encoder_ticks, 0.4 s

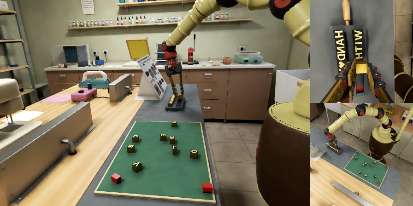R joints 25 40 23 62 -8 64 56, 638 -314 76, -21 -4 -98, -95 -23 21, 23. Torso joints 255. Base. Camera 246 772 400, 43 -84 -32, -89 -45 -4
2327,2507,2311,2756,1958,2776,2682,23,255,0,0,2048

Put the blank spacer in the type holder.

2325,2505,2312,2758,1958,2775,2684,18,255,0,0,2048
